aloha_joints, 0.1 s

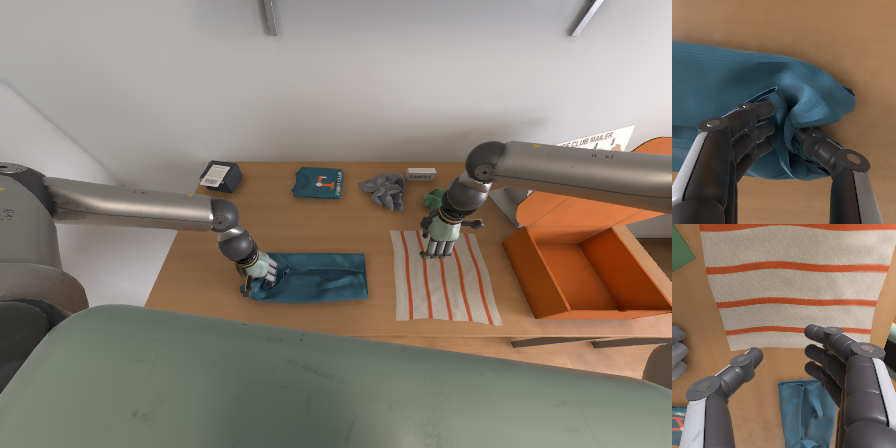R joints 93 45 -112 110 -71 -4 -33, 472 -227 963, -1 0 -100, -99 -14 1, 44, tips 0 -32 145, 23 30 147, 0 30 147, -23 30 147. L joints 77 58 -118 122 -59 -25 66, 339 277 858, 0 0 -100, -13 99 0, 20, tips 0 20 145, 23 -18 147, 0 -18 147, -23 -18 146. Torso joints 851. Base. Head 7 57. Camera 124 9 1564, 53 7 -84, 13 -99 0
[1.350, 1.017, -2.061, 2.131, -1.027, -0.443, 1.153, 0.16, 0.000, 0.020, 0.145, 0.023, -0.018, 0.147, 0.000, -0.018, 0.147, -0.023, -0.018, 0.146, 1.632, 0.778, -1.958, 1.921, -1.231, -0.070, -0.584, 0.35, 0.000, -0.032, 0.145, 0.023, 0.030, 0.147, 0.000, 0.030, 0.147, -0.023, 0.030, 0.147, 0.851, 0.000, 0.000, 0.000, 0.129, 0.999]

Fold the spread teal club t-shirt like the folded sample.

[1.365, 1.032, -2.055, 2.149, -1.045, -0.436, 1.159, 0.22, 0.000, 0.025, 0.145, 0.023, -0.023, 0.147, 0.000, -0.023, 0.147, -0.023, -0.023, 0.146, 1.632, 0.778, -1.957, 1.922, -1.231, -0.071, -0.584, 0.35, 0.000, -0.032, 0.145, 0.023, 0.030, 0.147, 0.000, 0.030, 0.147, -0.023, 0.030, 0.147, 0.851, 0.000, 0.000, 0.000, 0.130, 0.998]
